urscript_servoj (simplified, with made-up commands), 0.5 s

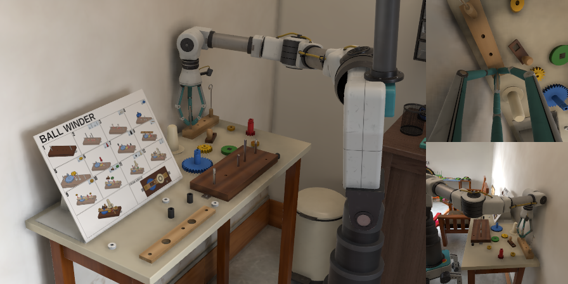R joints 76 60 -65 63 -103 94 70, 613 -487 56, 0 0 -100, -35 94 0, 4, tips 0 -7 199, 6 4 199, -10 5 199. Torso joints 301. Base. Camera 63 1324 869, 23 -88 -43, -97 -25 1
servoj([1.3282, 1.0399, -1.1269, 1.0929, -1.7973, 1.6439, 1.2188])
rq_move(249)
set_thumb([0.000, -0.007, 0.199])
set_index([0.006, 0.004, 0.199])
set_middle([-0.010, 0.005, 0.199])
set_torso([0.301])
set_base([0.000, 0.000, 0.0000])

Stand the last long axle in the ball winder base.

servoj([1.3348, 1.0887, -1.1144, 1.2421, -1.7875, 1.6701, 1.3167])
rq_move(255)
set_thumb([0.000, -0.004, 0.198])
set_index([0.001, 0.002, 0.197])
set_middle([-0.005, 0.002, 0.197])
set_base([0.000, 0.000, -0.0002])
